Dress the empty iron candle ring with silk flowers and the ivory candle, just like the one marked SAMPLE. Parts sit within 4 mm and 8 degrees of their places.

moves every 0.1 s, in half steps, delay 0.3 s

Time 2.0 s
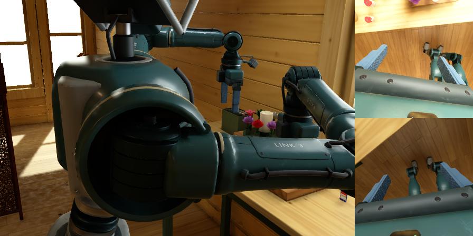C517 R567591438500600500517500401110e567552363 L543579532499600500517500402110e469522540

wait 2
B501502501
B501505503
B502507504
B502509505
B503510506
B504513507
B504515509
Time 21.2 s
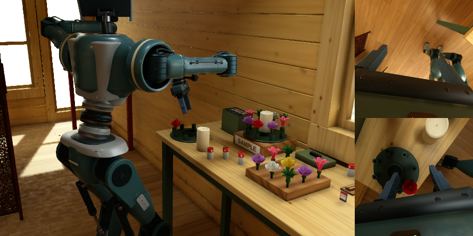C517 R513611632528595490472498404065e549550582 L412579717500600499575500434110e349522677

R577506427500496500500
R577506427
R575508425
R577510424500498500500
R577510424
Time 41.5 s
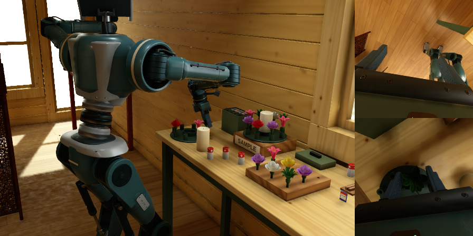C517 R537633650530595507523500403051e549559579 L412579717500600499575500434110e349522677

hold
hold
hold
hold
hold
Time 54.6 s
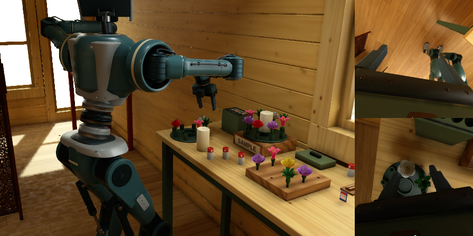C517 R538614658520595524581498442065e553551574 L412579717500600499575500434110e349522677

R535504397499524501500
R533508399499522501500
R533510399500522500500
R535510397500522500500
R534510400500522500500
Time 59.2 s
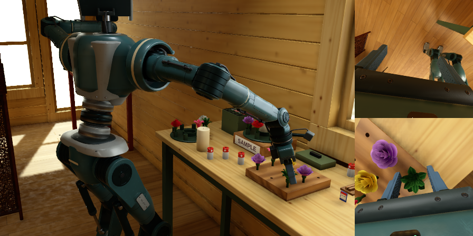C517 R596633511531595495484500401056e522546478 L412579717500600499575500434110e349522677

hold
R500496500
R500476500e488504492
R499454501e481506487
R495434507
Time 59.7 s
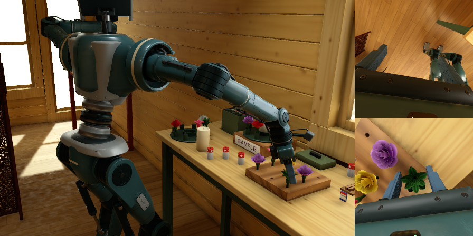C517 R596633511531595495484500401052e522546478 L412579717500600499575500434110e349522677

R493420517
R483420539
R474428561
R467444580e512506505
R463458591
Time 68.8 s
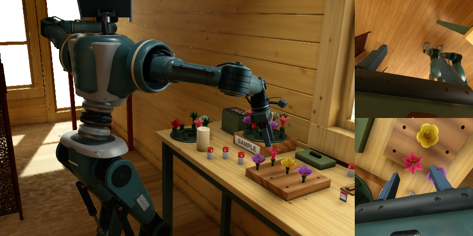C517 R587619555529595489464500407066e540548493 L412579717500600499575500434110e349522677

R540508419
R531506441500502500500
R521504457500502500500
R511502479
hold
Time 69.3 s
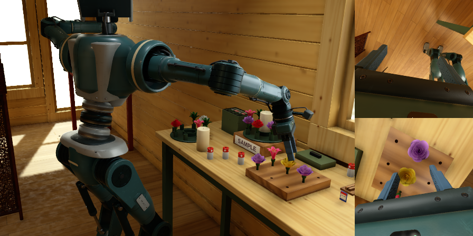C517 R602621528528595487460500408066e533545486 L412579717500600499575500434110e349522677

hold
hold
hold
hold
hold
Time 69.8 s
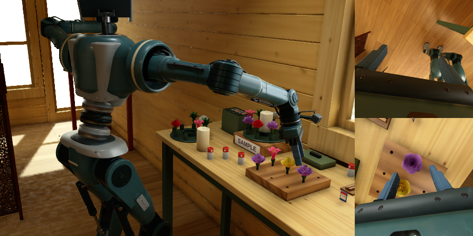C517 R605622522528595487459500409066e532545485 L412579717500600499575500434110e349522677

hold
hold
hold
R510516496
R522534491
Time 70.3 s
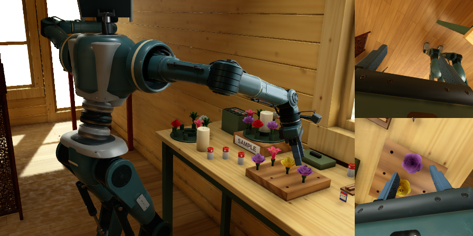C517 R605622522528595487459500409066e532545485 L412579717500600499575500434110e349522677

R526542487
R526542487
R520538490
R510532494
R503518497
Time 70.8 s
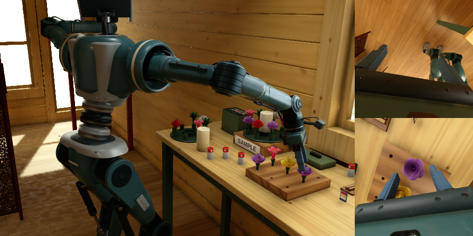C517 R609628521528595487459500409066e536546488 L412579717500600499575500434110e349522677

hold
hold
hold
hold
R501498499
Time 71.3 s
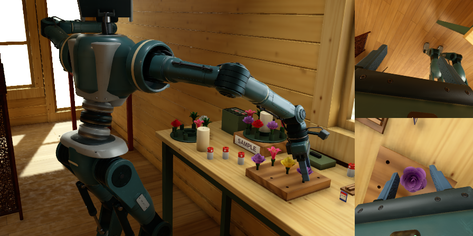C517 R612635519528595487459500409066e539547491 L412579717500600499575500434110e349522677

hold
hold
hold
hold
hold
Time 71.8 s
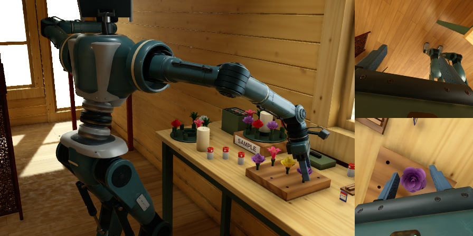C517 R612635519528595487459500409066e538547491 L412579717500600499575500434110e349522677

hold
hold
hold
R500500500500500500497
hold
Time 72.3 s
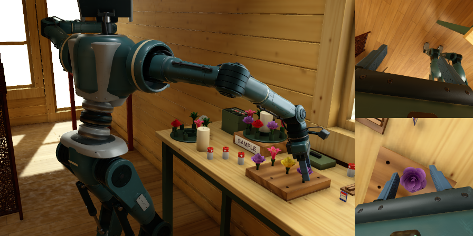C517 R612634519528595487459500409066e538547491 L412579717500600499575500434110e349522677

R500500500500500500497
hold
R500500500500500500497
hold
R500500500500500500497
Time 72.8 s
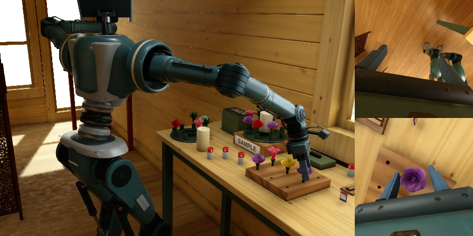C517 R612634519528595487459500409060e538547491 L412579717500600499575500434110e349522677

hold
R500500500500500500497
hold
hold
R500500500500500500497
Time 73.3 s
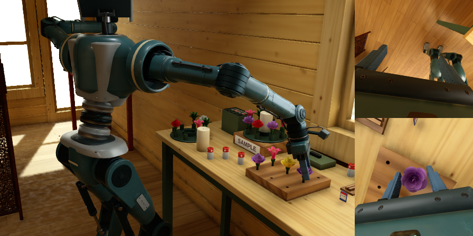C517 R612634519528595487459500409054e538547491 L412579717500600499575500434110e349522677

R500488500
R500466500500500500496
R497442503500500500508
R494424508
R483418520e477498477 Le499500501
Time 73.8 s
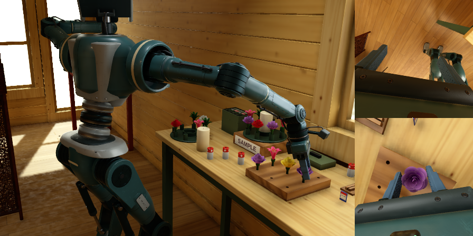C517 R612634519528595487459500409052e538547491 L412579717500600499575500434110e349522677

R468418539500496500500
R454432557500494500500
R442450567500494500500
R437464577500494500500
R433474581501492501500
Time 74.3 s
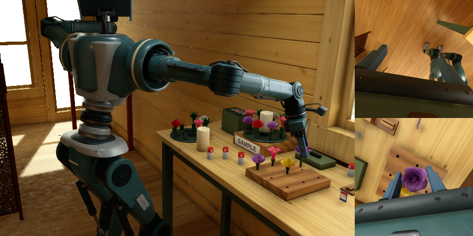C517 R608613524529595488460500408052e533546486 L412579717500600500575500434110e349522677

R434484582501492501500
R433490584501492501500
R431494582500492503500
R431494582499492501500
R430496584500492500500
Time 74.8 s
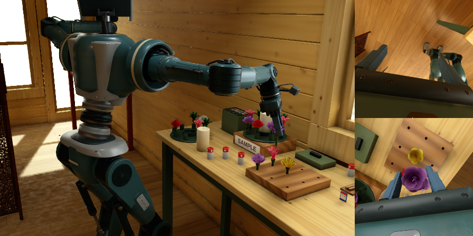C517 R590604544530595490466500406052e533545486 L412579717500600499575500434110e349522677

R430498584501492501500
R430498584501492501500
R431498582500492500500
R431498582500492500500e549502580
R433500584501492501500e545496591
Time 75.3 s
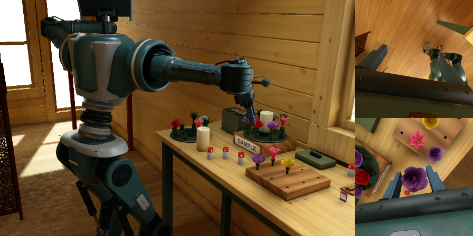C517 R571602566530595492474500404052e543547496 L412579717500600500575500434110e349522677

R433498584501492501500
R431500582500492500500
R430500581500492500500
R431502582500492500500
R430504584501492501500
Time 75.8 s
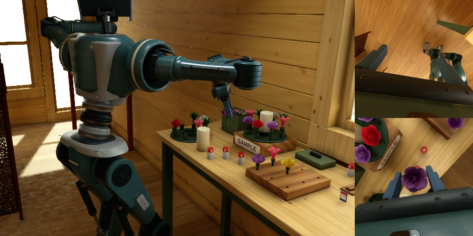C517 R552602589531595494481500402052e555548519 L412579717500600499575500434110e349522677

R430508584501492501500
R431512582500492500500e489496617
R433516581500492500500e480480614
R434526580500492500500
R436538575501492501500
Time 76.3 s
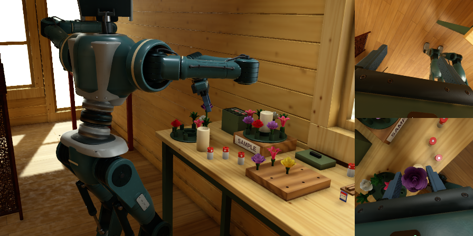C517 R533602611531595497488500401052e559550551 L412579717500600500575500434110e349522677

R448554562501492501500
R462568547
R477566528500496500500
R489554512
R499536501
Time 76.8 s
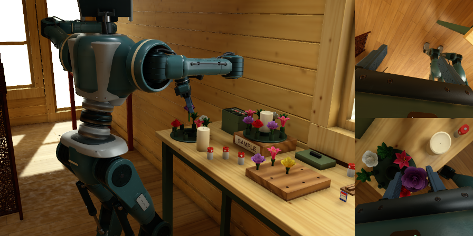C517 R515611632531595498495500400052e551552578 L412579717500600499575500434110e349522677

R501516499
hold
hold
R503508500499500501500
R506518500496500501500
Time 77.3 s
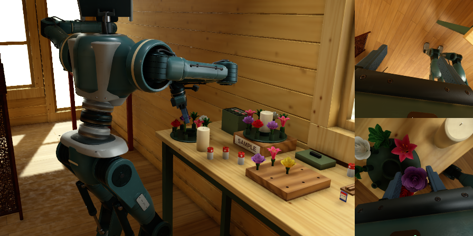C517 R512624635531595499497500400052e547558583 L412579717500600500575500434110e349522677

R504520502
R500520500
R500522500
R500526500
R500528500
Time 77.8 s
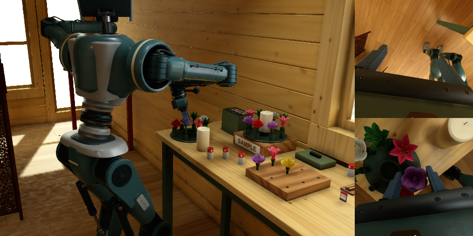C517 R513627636530595497497498400052e547560583 L412579717500600499575500434110e349522677

R500526500
R500516500
hold
hold
hold
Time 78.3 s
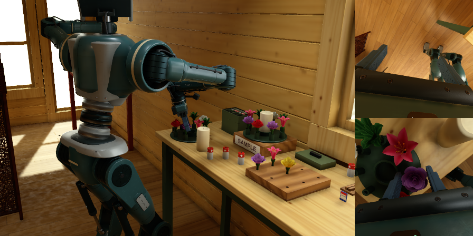C517 R513634636531595497497498400052e546563583 L412579717500600499575500434110e349522677

hold
hold
R500502500500500500513
hold
hold
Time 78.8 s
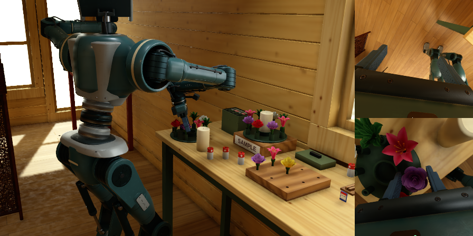C517 R513634636531595497497498400052e546564583 L412579717500600499575500434110e349522677

hold
R500488500
R500466500
R503442497
R506424495
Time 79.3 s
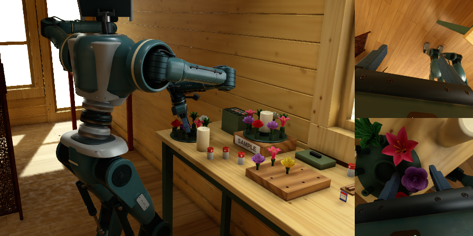C517 R513634636531595497497498400065e546564583 L412579717500600499575500434110e349522677

R518418478500502500500
R536420460500504500500
R550434442500506500500
R559452431500508500500
R567466425500508500500
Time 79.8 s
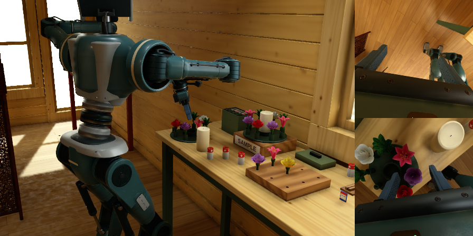C517 R516616632531595497496498400065e549555580 L412579717500600499575500434110e349522677

R570474422500508500500
R571480421500508500500
R571486421499506499500
R571490421499506499500
R570492419500508500500
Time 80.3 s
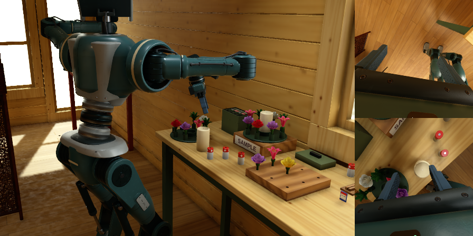C517 R534605613530595496489499401065e558548555 L412579717500600499575500434110e349522677

R572494418500508500500
R571496421500508500500
R573498419500508500500
R573498419500508500500
R572502418500508497500
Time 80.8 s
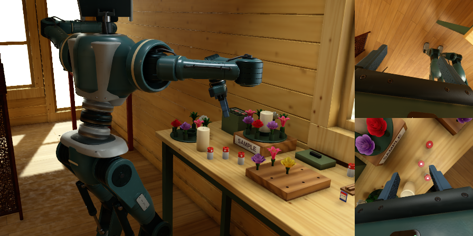C517 R553602591530595494483499402065e556547523 L412579717500600499575500434110e349522677

R571508421500508497500
R570518422500506500500
R567532425500506500500
R558546433500506500500
R546558449499506499500
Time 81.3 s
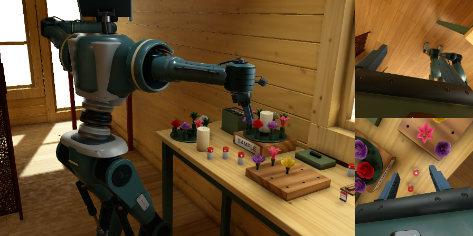C517 R573603569530595492475500403065e545547500 L412579717500600499575500434110e349522677

R530558468500504497500
R515550484
R505532493
hold
hold
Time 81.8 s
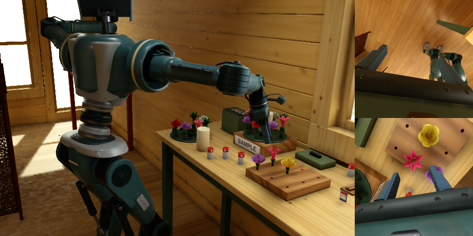C517 R586617555530595491471500404065e539547492 L412579717500600499575500434110e349522677

hold
hold
R513516497500500500503
R526532493
R530542492
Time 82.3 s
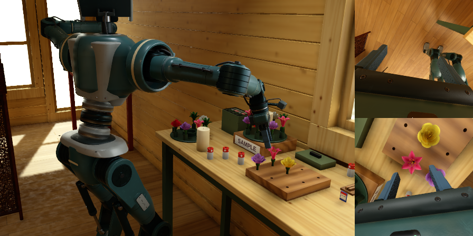C517 R586620554530595491471500404065e540547493 L412579717500600499575500434110e349522677

R530542492
R522538494
R513532497
R506518498
R501506499
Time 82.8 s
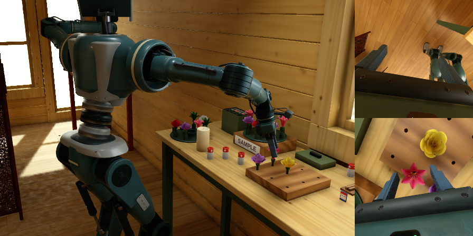C517 R593629553530595491471500404068e542548496 L412579717500600499575500434110e349522677

hold
hold
R500500500500500500497
R500500500500500500496
hold
R500500500500500500497
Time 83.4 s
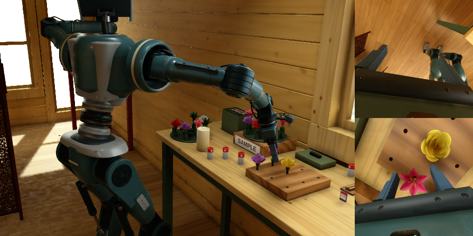C517 R594633552530595491471500404068e543549497 L412579717500600499575500434110e349522677

hold
R500500500500500500497
hold
R500500500500500500497
hold
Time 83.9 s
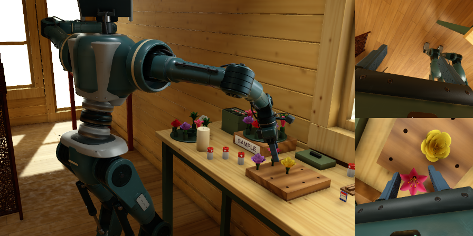C517 R594633552530595491471500404058e543549497 L412579717500600499575500434110e349522677

R500500500500500500497
hold
hold
R500488500
R499466501
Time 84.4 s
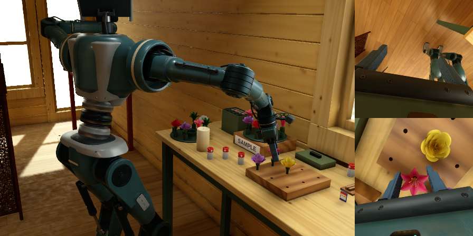C517 R594633552530595491471500404054e543549497 L412579717500600499575500434110e349522677

R496444504
R492428509
R481424527500496500500
R467428550500492500500
R453436568499490501500
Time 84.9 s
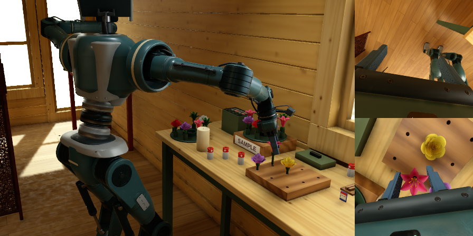C517 R593624553530595491471500404053e542548495 L412579717500600499575500434110e349522677

R446448577499488501500
R444458584500486500500e531494544 Le500500500
R442466586501486501500
R442470586500488500500
R438478587499488501500
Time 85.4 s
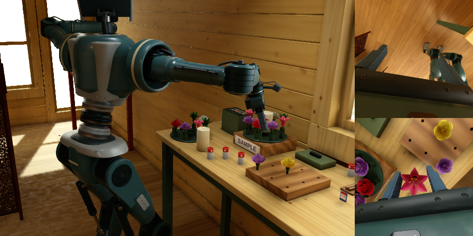C517 R582606569530595494480500402053e544547498 L412579717500600499575500434110e349522677

R439482588500486500500
R439486588501486501500
R438492590501486501500e526488589
R439496591500486500500
R439498591500486500500
